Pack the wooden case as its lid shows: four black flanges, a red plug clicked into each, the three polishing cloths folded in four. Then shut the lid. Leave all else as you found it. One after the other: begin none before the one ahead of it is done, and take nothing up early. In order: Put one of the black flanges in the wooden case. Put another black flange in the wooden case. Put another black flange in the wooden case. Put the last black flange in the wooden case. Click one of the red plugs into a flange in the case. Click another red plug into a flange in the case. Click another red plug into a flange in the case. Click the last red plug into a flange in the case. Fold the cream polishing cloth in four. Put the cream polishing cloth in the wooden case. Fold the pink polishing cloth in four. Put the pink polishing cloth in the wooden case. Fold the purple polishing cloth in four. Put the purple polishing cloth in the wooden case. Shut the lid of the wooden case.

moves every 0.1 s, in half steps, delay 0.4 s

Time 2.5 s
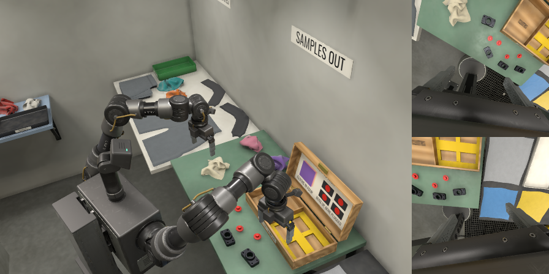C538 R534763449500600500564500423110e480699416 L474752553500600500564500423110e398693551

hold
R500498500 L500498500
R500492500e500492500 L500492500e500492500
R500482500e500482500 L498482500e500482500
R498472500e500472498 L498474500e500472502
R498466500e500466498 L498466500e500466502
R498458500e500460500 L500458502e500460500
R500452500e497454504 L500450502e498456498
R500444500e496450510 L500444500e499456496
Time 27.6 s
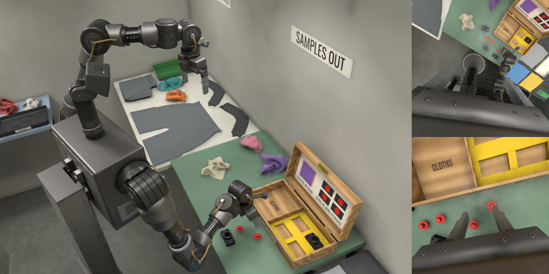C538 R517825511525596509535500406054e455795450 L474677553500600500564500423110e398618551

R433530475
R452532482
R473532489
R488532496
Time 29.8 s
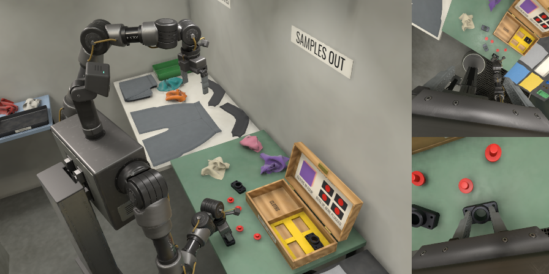C538 R493839505524596510535501406039e445794430 L474677553500600500564500423110e398618551

R506460503
R518454501
R535450498
R560458492
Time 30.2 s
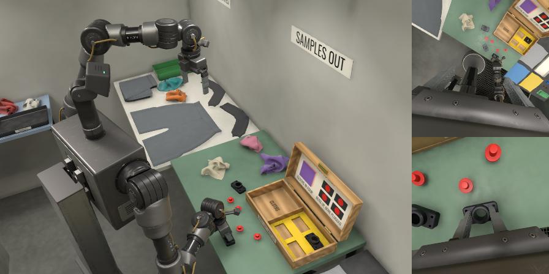C538 R493837505524597510535501406039e445794430 L474677553500600500564500423110e398618551

R579468489
R590476485
R592474485
R590474485
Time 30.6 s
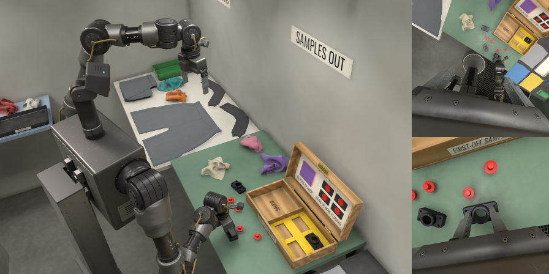C538 R500828504524597510535501406039e445795436 L474677553500600500564500423110e398618551

R589474487498498498500
R591478491
R592480497
R590486509500500500500
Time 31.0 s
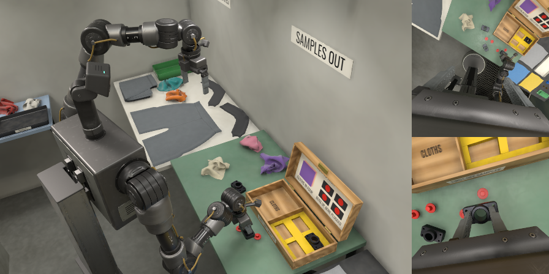C538 R520823501524597510535501406039e449796448 L474677553500600500564500423110e398618551

R590492519
R588496529
R588498533
R582502532
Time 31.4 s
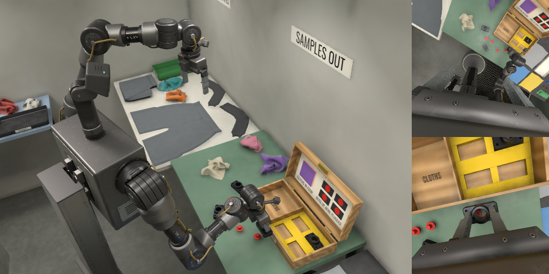C538 R537821501524597510536501407039e461793457 L474677553500600500564500423110e398618551

R574508529
R565514525
R559520522
R552526519
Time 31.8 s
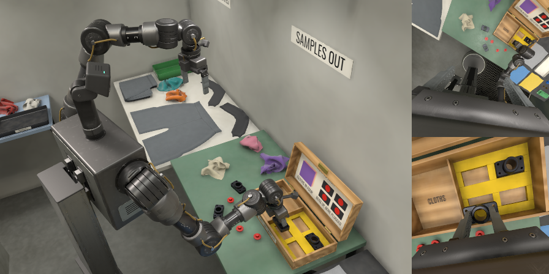C538 R555822507523597510536501407039e475786467 L474677553500600500564500423110e398618551

R544526517
R536522514
R529516511
R521510508
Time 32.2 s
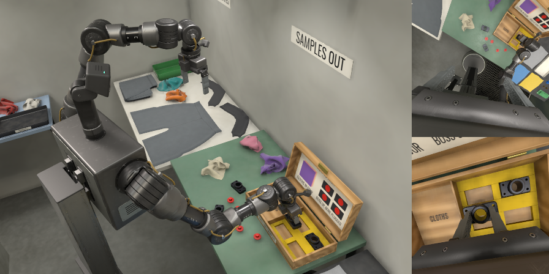C538 R567827512523597510536501407039e484779473 L474677553500600500564500423110e398618551

R513506504
hold
hold
hold
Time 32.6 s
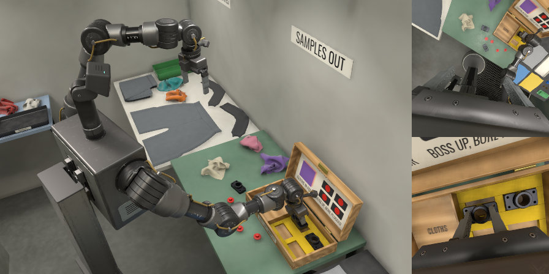C538 R574831514524597510536501407039e490774476 L474677553500600500564500423110e398618551

hold
hold
hold
R500498500
R498500500
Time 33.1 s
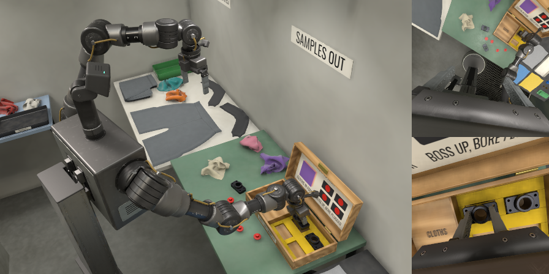C538 R574832514524597510536501407039e491774476 L474677553500600500564500423110e398618551

R498502500
R498504502
R498504502500498498500
R498504502
R498506500
R500506500
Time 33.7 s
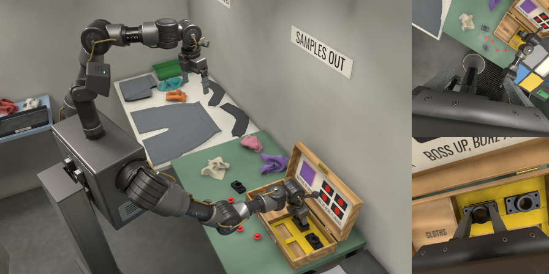C538 R574833514524597510536501407039e491774476 L474677553500600500564500423110e398618551

R500506500
R500506500
R498506500
R498504500
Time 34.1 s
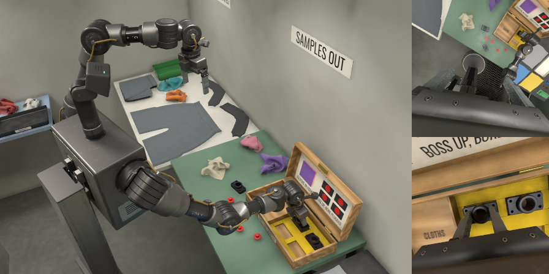C538 R574835514524596510537500407039e491774476 L474677553500600500564500423110e398618551

R498502500
R498500500
hold
hold
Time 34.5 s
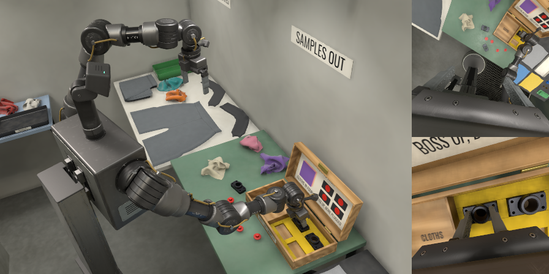C538 R574837514525596510537500407039e491773476 L474677553500600500564500423110e398618551

hold
R500502500500500500515
hold
hold
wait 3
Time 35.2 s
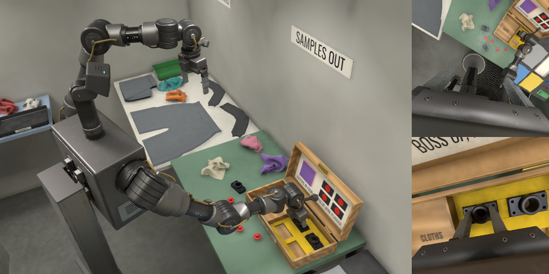C538 R574837514524596511537501407044e491773476 L474677553500600500564500423110e398618551

R500494500
R500486500
R500472500
R498460500
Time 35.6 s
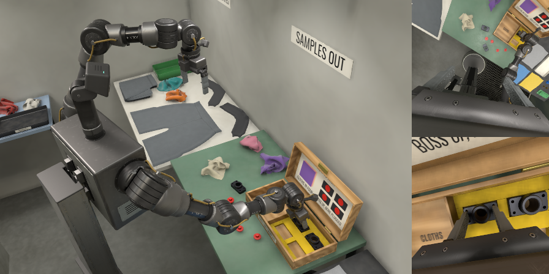C538 R574837514525596510537501407054e491773476 L474677553500600500564500423110e398618551

R489450502500502500500
R477450506500504500500
R451466514500508500500
R427484522500512500500
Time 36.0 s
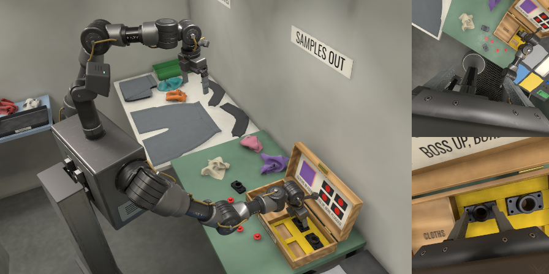C538 R574832514525596510537501407054e490774476 L474677553500600500564500423110e398618551

R410496528500516502500
R408498529500516502500
R408500529500516502500
R406502529500516502500
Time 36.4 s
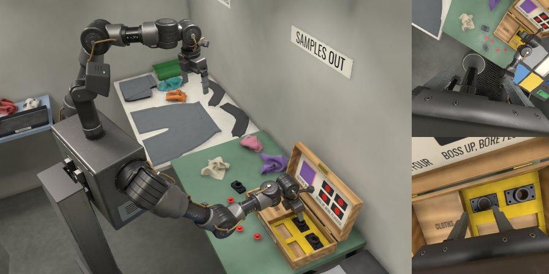C538 R565825517525596509532501405054e484779474 L474677553500600500564500423110e398618551

R406502527500516500500
R408500527500516500500
R408500527500516502500
R408500527500516502500
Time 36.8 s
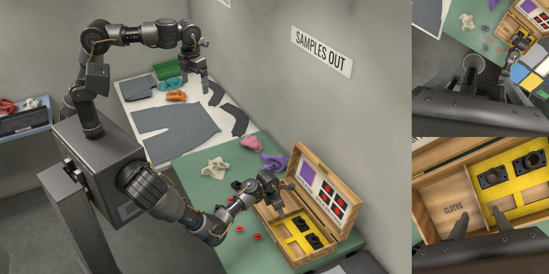C538 R546824523526596506521501402054e475785470 L474677553500600500564500423110e398618551

R408500527500516502500
R408500527500516502500
R408502529498516502500
R408504529498516500500
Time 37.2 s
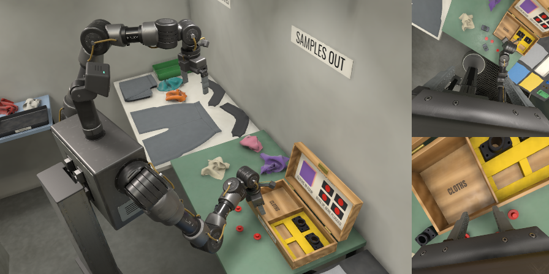C538 R527824529526596503509501400054e473788464 L474677553500600500564500423110e398618551

R408510527500516500500
R413518526500518502500
R415526526500518502500
R418530527500518500500
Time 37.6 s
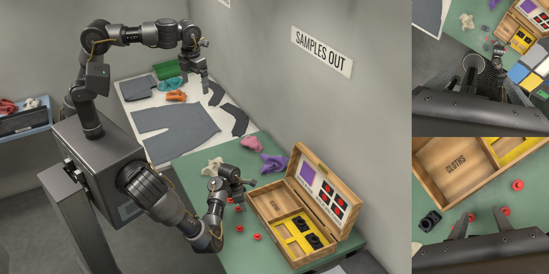C538 R508824534526596499498500400054e474787463 L474677553500600500564500423110e398618551

R434532521502514500500
R453532514502510500500
R475532506
R489532502
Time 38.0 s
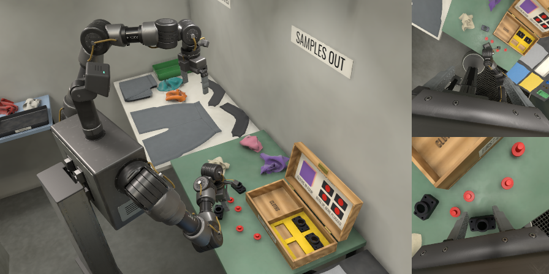C538 R491829540526596496486500401054e472787467 L474677553500600500564500423110e398618551

R500528500500500502500
R500522500
R500512500
R500508500
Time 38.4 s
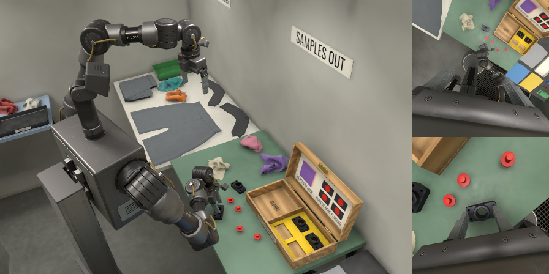C538 R484836542526596496481501402054e468788469 L474677553500600500564500423110e398618551

hold
hold
hold
R500500500500500500471
